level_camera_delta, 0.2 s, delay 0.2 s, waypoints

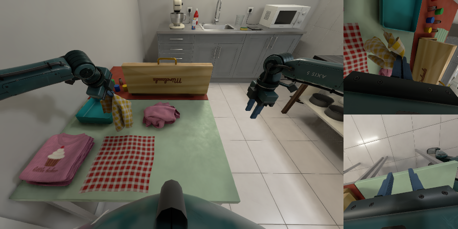R 339 381 423, -1 100 -1, -1 -1 -100, 40. L -266 331 488, -3 84 54, 16 -53 83, 2. Base. Head 0 43. Camera 1351, 0 68 73, 100 0 0

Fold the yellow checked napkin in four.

R499500500 L442500535510491498502 B500500500
